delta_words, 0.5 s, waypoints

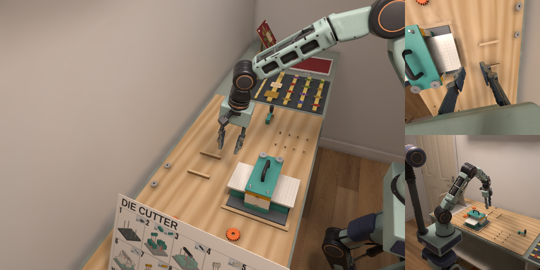R 65 674 720, -13 99 6, -93 -14 34, 44. Base. Camera 1657, -3 65 76, 100 4 0

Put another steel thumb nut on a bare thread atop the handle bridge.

R left 89 down 35 away 17 tipaway 8 ccw 32 tipleft 3 B500500500
